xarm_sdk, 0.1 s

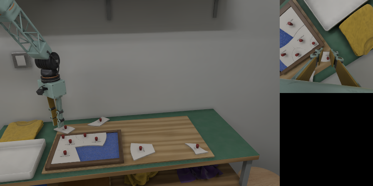R 676 -277 87, -1 0 -100, 70 72 0, 30. Base. Camera -422 -567 691, 91 -13 -39, -14 -99 -1
arm.set_servo_cartesian([676.4, -277.1, 87.2, -179.8, -0.4, 135.8])
arm.set_gripper_position(146)
base.move(0.0, 0.0, 0.0)

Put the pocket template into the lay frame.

arm.set_servo_cartesian([710.8, -294.0, 74.2, -180.0, 0.0, 135.8])
base.move(0.1, -0.1, 0.0)
